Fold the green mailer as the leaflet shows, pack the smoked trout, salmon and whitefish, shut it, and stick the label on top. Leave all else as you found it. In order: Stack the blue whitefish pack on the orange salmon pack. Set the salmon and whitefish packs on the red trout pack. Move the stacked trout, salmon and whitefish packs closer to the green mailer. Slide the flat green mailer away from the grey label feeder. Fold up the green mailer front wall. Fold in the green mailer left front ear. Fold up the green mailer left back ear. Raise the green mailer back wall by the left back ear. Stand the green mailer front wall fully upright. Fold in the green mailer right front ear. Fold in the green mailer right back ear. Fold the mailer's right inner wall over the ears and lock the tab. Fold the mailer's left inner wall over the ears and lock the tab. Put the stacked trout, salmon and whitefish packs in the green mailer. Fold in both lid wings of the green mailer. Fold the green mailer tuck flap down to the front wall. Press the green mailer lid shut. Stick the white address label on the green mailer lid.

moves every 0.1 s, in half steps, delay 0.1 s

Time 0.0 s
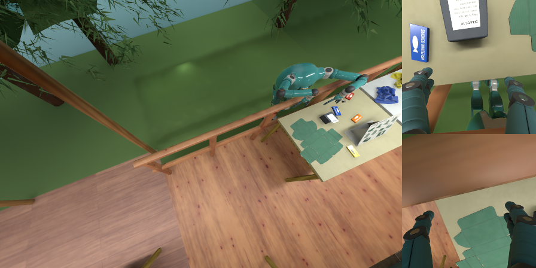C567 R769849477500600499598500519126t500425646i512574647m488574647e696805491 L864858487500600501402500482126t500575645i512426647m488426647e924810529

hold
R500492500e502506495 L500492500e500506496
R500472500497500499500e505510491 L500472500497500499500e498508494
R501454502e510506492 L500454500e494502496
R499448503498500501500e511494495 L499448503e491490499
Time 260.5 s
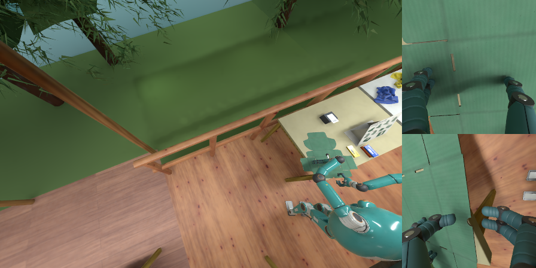C567 R838900279502591542498542409041t500470629i512528630m488528630e898806270 L808899318500600505599501488126t500574646i512426647m488427647e747840273

R512534514501492502500 Lt500499500
R508522510498494501500 Lm500504502
L500522496500504504500
Rt500499503 Lm500504502
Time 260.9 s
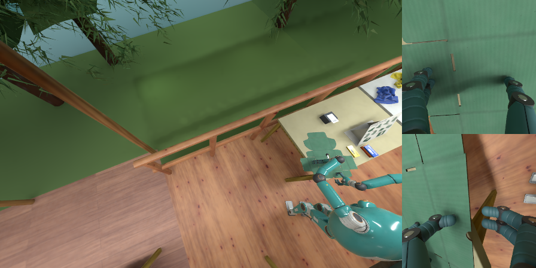C567 R839905281498590543503543410040t500471627i512528630m488528630e899807269 L808899318499600505599501488126t500575645i512426647m488428647e747840273

Rt500499504 Lm500504502
R506510504t500503504i500496501m500496501
R514506523t500504503i500495500m500495500 Lm500503501
R520500539i500495500m500495500 Lt500499501
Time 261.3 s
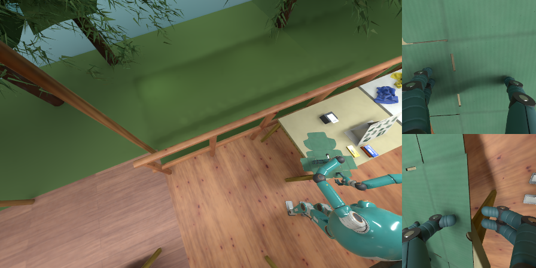C567 R840904282498590543503543410035t500474627i512526631m488526631e900807269 L808899318499600505599502488126t500575645i512426647m488427647e747840273

R522486543493502499500i500496500m500496500
R515468537489502500500t500500503e518456491 Lm500502501
R505450533485500500500t500499501i500499500m500499500e508442488
R498440531480500499500t500501499i500497499m500497499e504440488 Lm500502501
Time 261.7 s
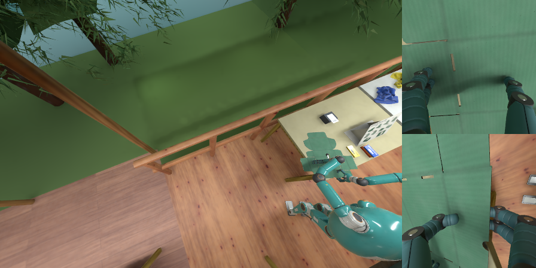C567 R843899289499593536503536407032t500475630i512525632m488525632e904799267 L808899318499600505599501488126t500575646i512426647m488427647e747840273

R493440542480500499500t500503498i500493497m500493497
R489450552481500501500t500505497i500491496m500491496 L500522496t500499500m500501500
R486460562487500501500t500504498i500492497m500492497
R484472567494500500500
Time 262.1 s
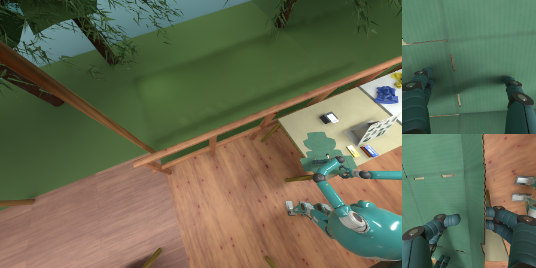C567 R843889298500597524502524403025t500479627i512521630m488521630e904792266 L808899318499600505599501488126t500575646i512426647m488427647e747840273

R485486569503500501500t500498503i500501501m500501501
R490496569513500501500t500497503i500502501
R494508563526500500500e481504506
R495514552533500502500e483504505
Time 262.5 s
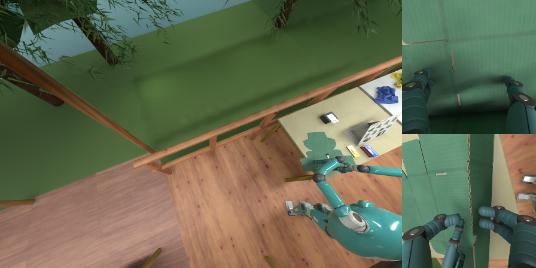C567 R841888313499593536503536407030t500477630i512524631m488525632e900794267 L808899318499600505599501488126t500575645i512426647m488427647e747840273

R498510531522500502500 Lm500501500
R498508512509500501500m500497499
hold
Ri500498500m500496499 Lm500500501
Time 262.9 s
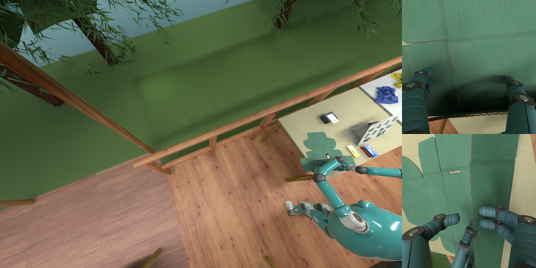C567 R840888315499591542503542409030t500476630i512524631m488525631e899794267 L808899318500600505599501488126t500575645i512426647m488426646e747840273

R500504504498502501500t500504500i500495500m500495500
R500500494489500500500m500495500
R498494484480500498500t500504500i500495500m500495500
R498494473473500498500i500495500m500495500
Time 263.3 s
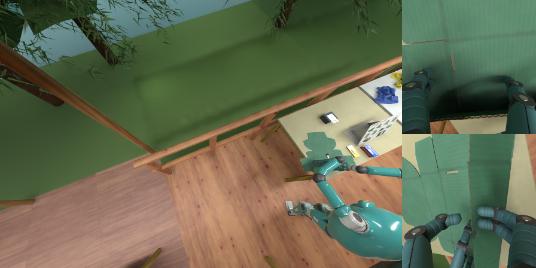C567 R840888313499593536503536407023t500480630i512520631m488520631e899794267 L808899318499600505599501488126t500575645i512426647m488426647e747840273

R497498467471500499500t500502500i500495500m500495500 Lt500500501
R499504461472498501500t500502499i500501500m500501500
R500512457472498501500t500503499
R501516454471500499500t500503500
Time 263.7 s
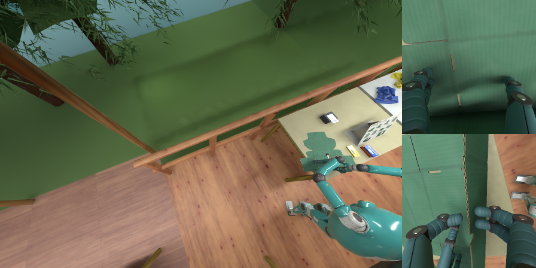C567 R840888304499599516503516401019t500482629i512519630m488519630e900795267 L808899318499600505599501488126t500575646i512426647m488427647e747840273

R501518456473500498500t500503500 Lt500500499m500500499
R499512472483500501500t500504500
R501506491494500500500
Rt500503500
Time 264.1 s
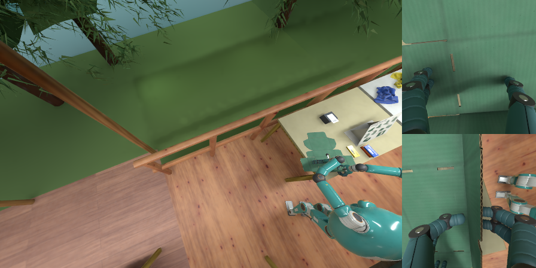C567 R840891297500600504503504400015t500488629i512520631m488520630e901798268 L808900318500600505599501488126t500576645i512426647m488426646e747840273

Rt500502500
Rt500502500
Rt500502500 Lm500500501
R501502502 Lt500499501
R502504504t500502500
Li500501500
hold
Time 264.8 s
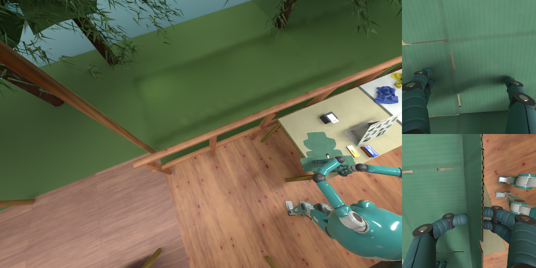C567 R840891298500600504503504400012t500491629i512520631m488520630e901798268 L808899318499600505599501488126t500575645i512426646m488426647e747840273

Rt500502500
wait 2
Rt500501500
Rt500501500
Rt500502500
hold
Rt500499500
Rt500499499i500497499m500498499
Rt500503496i500494497m500494497
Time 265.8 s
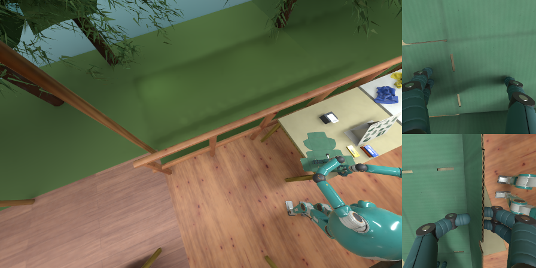C567 R840891298500600504503504400009t500493629i512519630m488520630e901798268 L808899318499600505599501488126t500575645i512426646m488426647e747840273

Rt500508494i500490496m500490496
Rt500509494i500491496m500490496
Rt500507496i500492497
Rm500493497 Lm500499499
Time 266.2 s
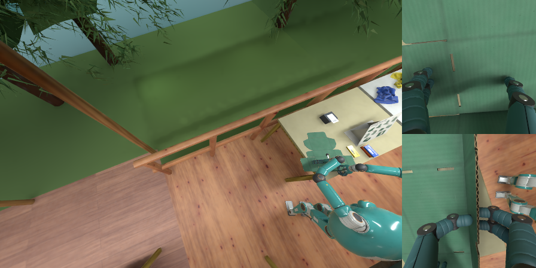C567 R840891298500600504503504400000t500497626i512514629m488515628e901798268 L808899318499600505599501488126t500575645i512426646m488426647e747840273

Rt500507496i500493497
Ri500492497m500492497
Rt500508496
Lt500499501
hold
Li500500501
R500502504t500508495i500491496m500491496 Lt500493500i500507500m500508500
R499502509 Lt500488500i500512500m500513501
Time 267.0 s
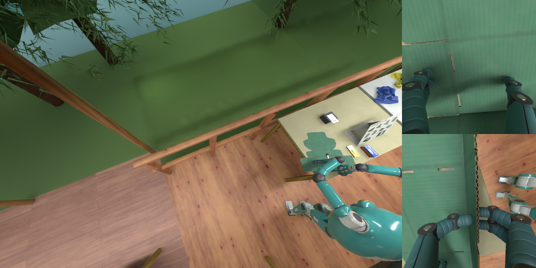C567 R840891298500600504503504400000t500498626i512514629m488514629e901798268 L808900318500600505599501488126t500575645i512428646m488426645e747840273

R500504511 L498504496498498505500m500514501
R499504509 L498460501497488503500t500485502i500514501m500517502
R499504503500502500500 L495418509498480501500t500487501i500513500m500515501
R496504491500508500500 L496392510501476497500t500492500i500512500m500513500
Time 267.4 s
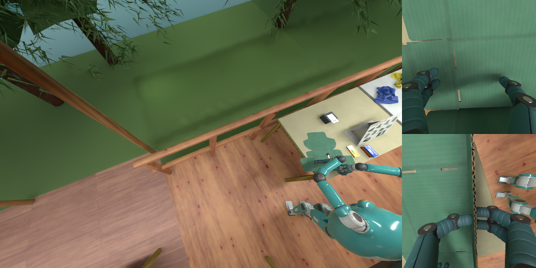C567 R840891299500600504502504400000t500498626i512513629m488514629e900798268 L808888319499600504600501498099t500560646i512444646m488444647e747836274

R493504483500512500500e491490499 L485404495500476494500t500494500i500512500m500512500
R492504480499514498500 L465436462498480484500t500495500i500513497m500512497
R492504482497512499500 L446470436499488477500t500494500i500513493m500512492
R494504490t500509493 L434500419499494472500t500492500i500513487m500513486e376538441
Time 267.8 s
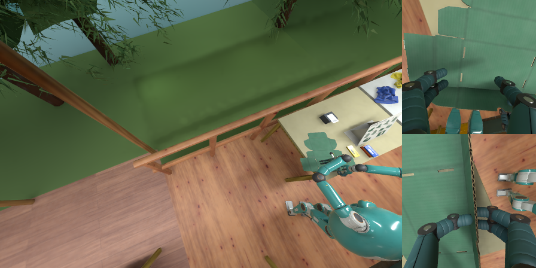C567 R838891296500600504494504400000t500497627i512514630m488515630e899796268 L800876310512599505599488511076t500554646i512460642m488460641e734832271

L434512413501496471500t500490500i500512487m500512487
L433518411499498472500t500490496i500509491m500504493
L434516413499498472500t500490492i500504496m500504497
L434518413499498472500t500490489i500502499
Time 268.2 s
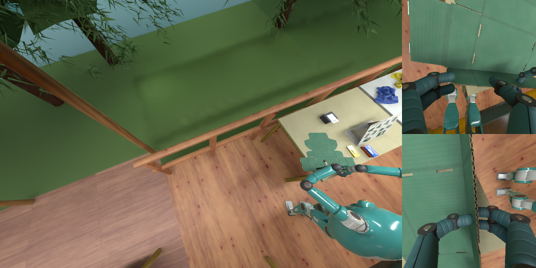C567 R838891296500600504494504400000t500498627i512514630m488515630e899796268 L788878293529595506595470513056t500542642i512470631m488468632e708838253

L445514425501500476500t500488487m500503499
L472508459501500487500t500491496i500503499m500501499
L494504490498500496500t500503503i500501500m500501500
Lt500502500
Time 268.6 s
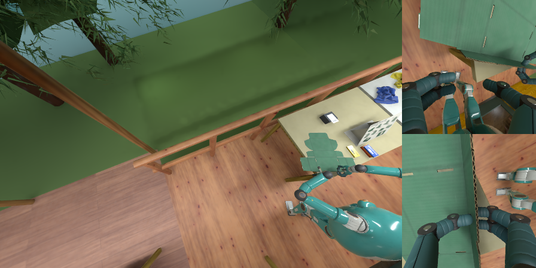C567 R838891296500600503494503400000t500498627i512514630m488514630e899796268 L781880283540591506590460513046t500534635i512472631m488471631e696837239

R502504499 Lt500499495i500499500
Lt500495494
Lt500499498i500501499m500502499
L500502500t500497500i500504499m500504499
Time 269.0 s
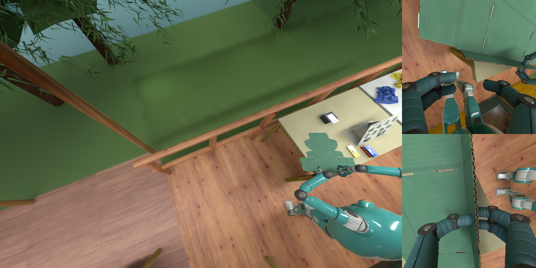C567 R838891295500600503494504400000t500498627i512514630m488514630e899796268 L781880283540592506591460513042t500532630i512472630m488472631e696837239

Lt500499500i500499500m500500499
Lm500499500
L500502500
Li500499500
L500504500499500498500
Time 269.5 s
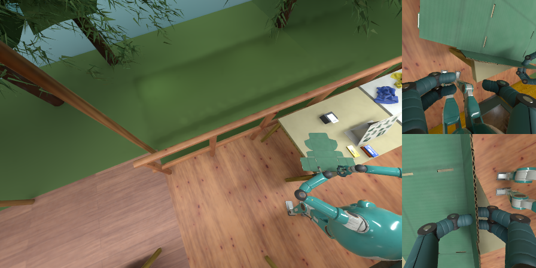C567 R838891295500600503494503400000t500498627i512514630m488514630e899796268 L780880283540592506591460513041t500530630i512471630m488472630e696837239

R502512499 L500526506500496494500
R502520499 L499552513503492490500
R501520508t500509495i500491495m500490495 L498570516504488488500
R503518518 L499570520503488486500
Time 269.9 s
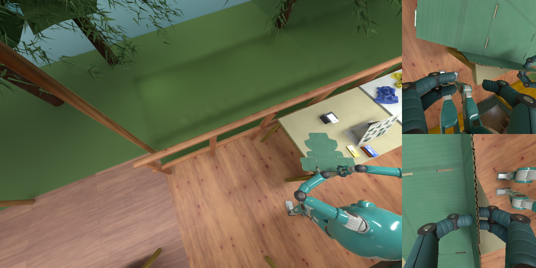C567 R838891295500600504494504400000t500498625i512514629m488515629e898797268 L781888285544589508588455516042t500530630i512471630m488472630e695842235

R503518518 L498546548503498490500
L498516585501512497500
L519500598500524500500
R502518499 L549496592500532500500
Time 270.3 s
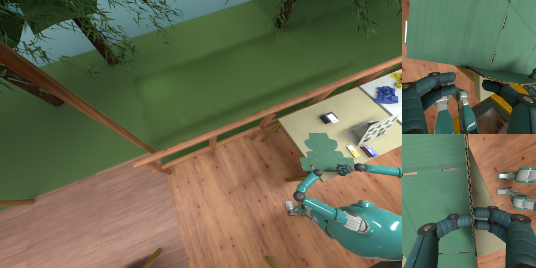C567 R838891298500600504494504400000t500498626i512513628m488514628e898798268 L781895297549587508586450514042t500530630i512471630m488472630e702848242

L578496563500534500500
Ri500492498m500492498 L595496532501536502500
L595500489501534502500
L581502456500532500500
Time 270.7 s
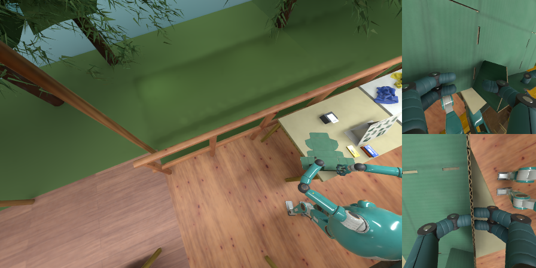C567 R838891298500600503494503400000t500498626i512513628m488514628e898798268 L798895307550587494586450491041t500530630i512471630m488472630e720850257

L523502477500510500500
L457498526502482499500
L411500545502466499500
L400502535502466499500
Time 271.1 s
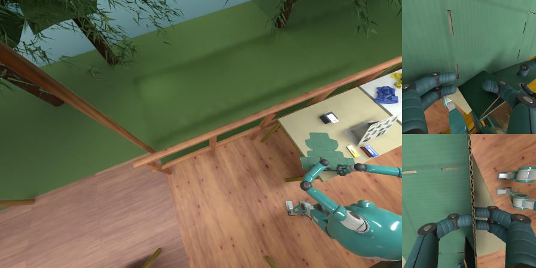C567 R838891298500600503494503400000t500498626i512514628m488514628e898797268 L795895307550587496586450493041t500530630i512471630m488472630e716849255

L426504552506478498500
L461504585509494496500
L483506606512504497500
L488506613514506497500
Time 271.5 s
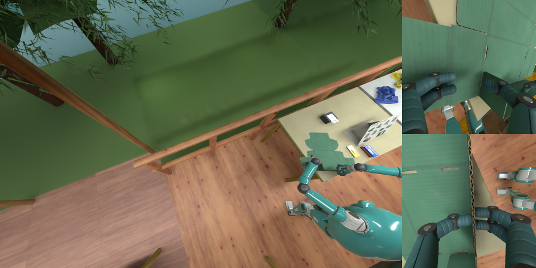C567 R838891298500600503494503400000t500498626i512514628m488514628e898798268 L785896323552585505585448497041t500530630i512471630m488472630e717848256

L489506610514504497500
L489506606514504497500
L494506576510504498500
L498504533506502500500
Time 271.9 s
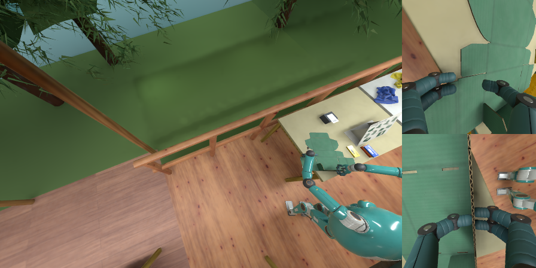C567 R838891298500600503494503400000t500498626i512514628m488514628e898797268 L783897343555583510583446490041t500530630i512471630m488472630e731845266

hold
hold
hold
hold
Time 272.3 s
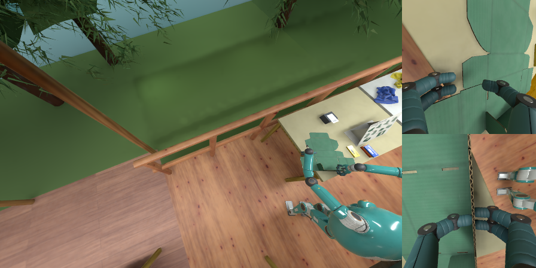C567 R838891298500600503494503400000t500498626i512514628m488514628e898798268 L783897345555583512583446489041t500530630i512471630m488472630e731845266

hold
L502500504
hold
hold
L499502503
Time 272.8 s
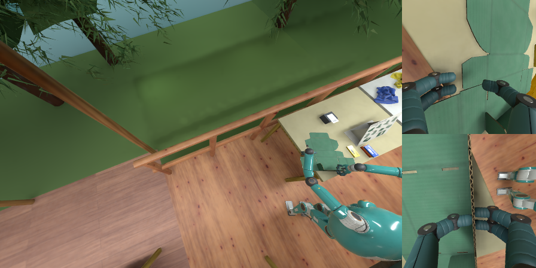C567 R838891298500600503494503400000t500498626i512514628m488514628e898798268 L783897345555583512584446489041t500530630i512471630m488472630e732844266

hold
R502508499
R502480499 L501502502
R503450501
R499428503
R500426500t500510493i500491496m500491496
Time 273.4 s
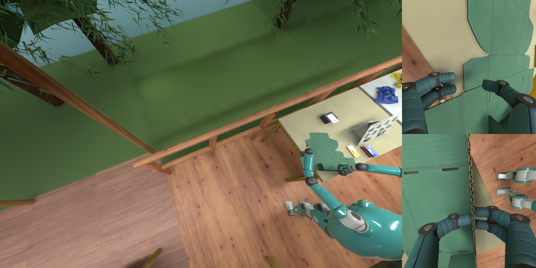C567 R838882298500600503494503400000t500498627i512513629m488514629e900792267 L783897345555583512583446489041t500530630i512471630m488472630e732844266

R500428500500500500500
R500436500e505464487
R500464500e501476491
hold
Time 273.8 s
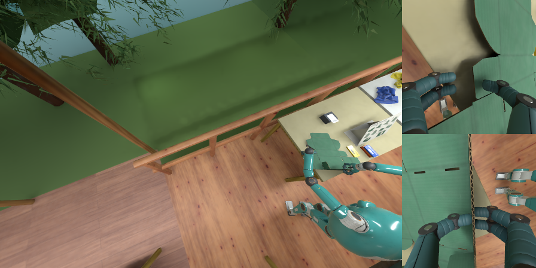C567 R838870298500600504494504400000t500498628i512513630m488513630e901785264 L783897345555583512583446489041t500530630i512471630m488472630e732844266

hold
hold
hold
hold
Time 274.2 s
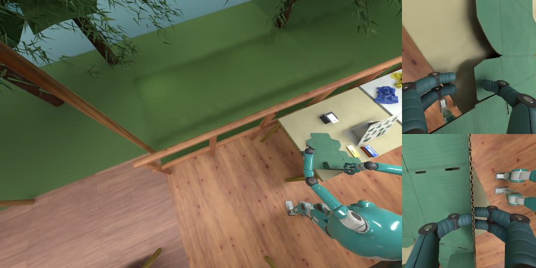C567 R838870298500600503494503400000t500498628i512513630m488513630e901785264 L783897345555583512583446489041t500530630i512471630m488472630e732844266

R499500498
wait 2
L520502502
L543502504500502500500
R500500500 L554500506500504500500
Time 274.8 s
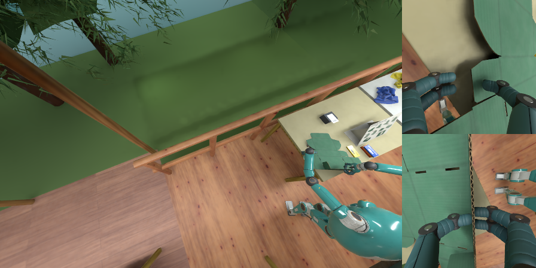C567 R838870298500600503494503400000t500498628i512513630m488513630e901785264 L787897346555583511583446488041t500530630i512471630m488472630e735844267

R500506500 L548500506500504500500
R500528500 L529500503
R500554500 L511502500
R499568498
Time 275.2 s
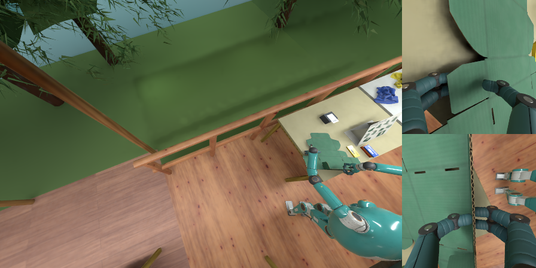C567 R838877298500600503494503400000t500498628i512513630m488513630e901788265 L794897346555583510583446487042t500530630i512471630m488472630e739844269

R497570499
R500570500
R500564500 Li500501500
R500540500
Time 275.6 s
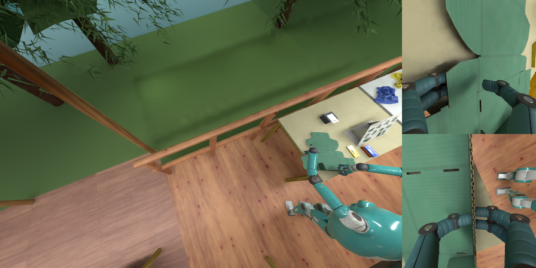C567 R838891298500600504494504400000t500498627i512513630m488514630e899797268 L794897346555583510583446487042t500530630i512470631m488472630e739844269

hold
Li500502500
hold
Rt500508495i500493497m500493497
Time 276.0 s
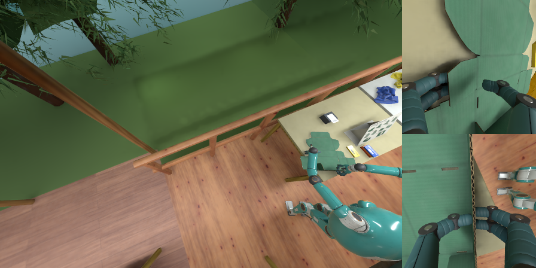C567 R838891298500600504494504400000t500498627i512513630m488514630e898797268 L794897346555583510583446487042t500530630i512471631m488472630e740844269

R502506495t500503498i500497499m500497499
R501504493t500499500i500501500m500501500
Rt500498500i500502500m500502500 Li500502499
R500502496t500496500i500503500m500503500
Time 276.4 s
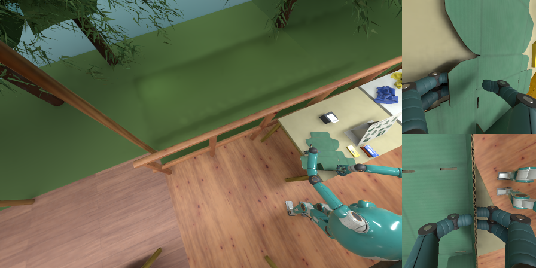C567 R838891297500600503494503400001t500497627i512515630m488515630e898797268 L794897346555583510583446487042t500530630i512471631m488472630e739844269

R502500495t500495501i500504500m500504500
R500496496t500481503i500512501m500512501
R500494496t500476503i500519506m500519507
R500496494t500475508i500521515m500521516
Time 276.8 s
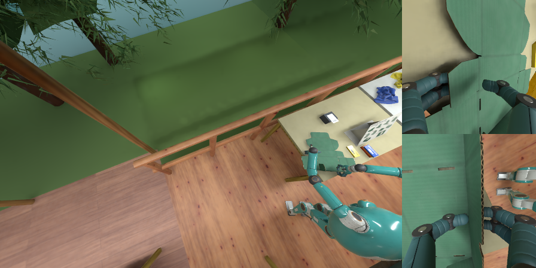C567 R838891296500600503494503400035t500477630i512529634m488529634e899797268 L794897346555583510583446487041t500530630i512472630m488472630e739844269

R500498494t500475514i500522514m500523514
R500498496t500478514m500515508
R500496496i500508504m500508503
R498488496m500502501
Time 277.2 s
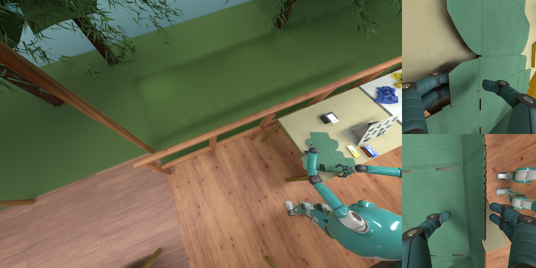C567 R838890295500600503494503400078t500452646i512548646m488548646e899796268 L794897346555583510583446487041t500530630i512472630m488472630e739844269

R496452502i500501501
R490418513t500499499e502454488
R476426540499500507500t500499500e490472496
R459460569497500514500
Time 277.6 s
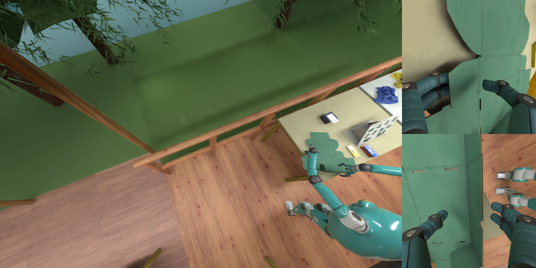C567 R835877299498600503494503400080t500451645i512548647m488548646e899790266 L794897346555583510583446487041t500530630i512472630m488472630e739844269

R454498584496498517500 Li500501500
R458528578495498515500 Li500499500
R476564547497500510500 Li500499500
R492590516
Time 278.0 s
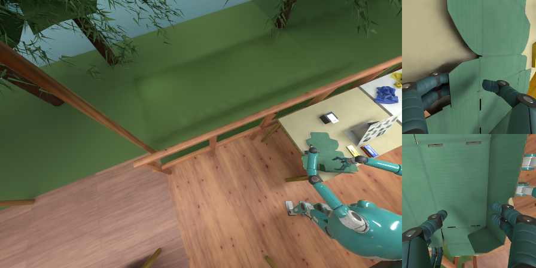C567 R827882313488599500494499400080t500450646i512548647m488548646e891801270 L794897347555583510583446487042t500530630i512471631m488472630e739844269

R500586500
R499566498
R500550500 Li500501500
R502544499
